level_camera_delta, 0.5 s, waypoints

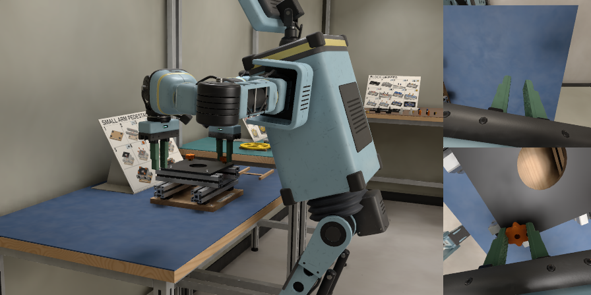R 14 383 1945, 1 100 0, -78 0 62, 30. L -166 313 1491, 0 100 0, -62 0 -79, 22. Base. Camera 525, 0 17 98, 100 -1 0

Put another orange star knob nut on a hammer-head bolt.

R499501503500633500470 L500500500 B500500500
